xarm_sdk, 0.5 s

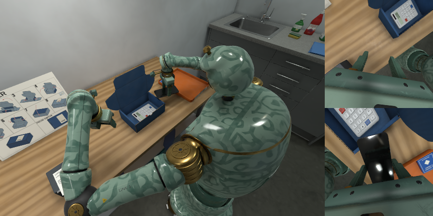R 506 -119 918, -1 -1 -100, 92 -40 0, 72. L 470 317 1014, 18 -25 -95, -78 -63 2, 60. Base. Camera 30 428 1551, 46 -49 -74, -72 -69 1
right.set_servo_cartesian([506.4, -118.5, 918.4, -179.9, 0.5, 66.5])
right.set_gripper_position(560)
left.set_servo_cartesian([470.1, 316.5, 1013.7, 178.8, -17.6, -50.5])
left.set_gripper_position(463)
base.move(0.0, 0.0, 0.0)

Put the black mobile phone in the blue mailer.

right.set_servo_cartesian([520.6, 2.7, 915.5, -180.0, -0.1, 84.5])
right.set_gripper_position(440)
left.set_servo_cartesian([469.9, 316.4, 1014.0, 178.8, -17.7, -50.6])
base.move(-0.1, 0.0, 0.0)
